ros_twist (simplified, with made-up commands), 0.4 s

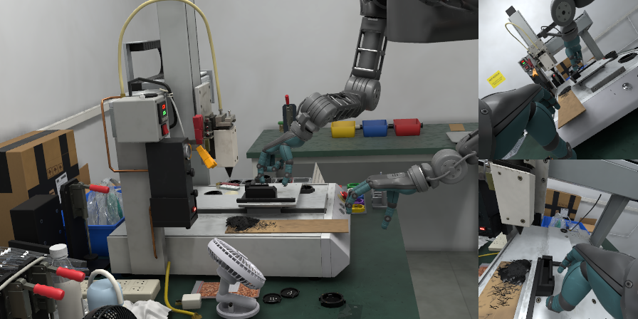R 446 65 203, 20 29 -94, 82 -57 -1, 34, tips 15 13 124, 15 80 125, 6 44 74, -10 40 66. L 251 258 153, 47 -12 -87, -84 23 -49, 79, tips 16 6 124, 21 -89 126, 4 -87 128, -12 -89 124. Base. Camera 617 1533 629, -5 -97 -24, -99 7 -7

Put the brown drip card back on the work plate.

right_twist: {linear: {x: 0.000, y: 0.000, z: 0.000}, angular: {x: 0.00, y: 0.00, z: 0.00}}
right_gripper: {position: 0.034}
right_thumb: {thumb_x: 0.000, thumb_y: 0.000, thumb_z: 0.000}
right_index: {index_x: 0.000, index_y: 0.000, index_z: 0.000}
right_middle: {middle_x: 0.000, middle_y: 0.000, middle_z: 0.000}
right_ring: {ring_x: 0.000, ring_y: 0.000, ring_z: 0.000}
left_twist: {linear: {x: 0.000, y: 0.000, z: 0.000}, angular: {x: 0.00, y: 0.00, z: 0.00}}
left_gripper: {position: 0.096}
left_thumb: {thumb_x: -0.004, thumb_y: 0.033, thumb_z: -0.016}
left_index: {index_x: 0.002, index_y: -0.056, index_z: -0.016}
left_middle: {middle_x: 0.002, middle_y: -0.061, middle_z: -0.011}
left_ring: {ring_x: -0.002, ring_y: -0.057, ring_z: -0.017}
cmd_vel: {linear: {x: 0.000, y: 0.000}, angular: {z: 0.000}}
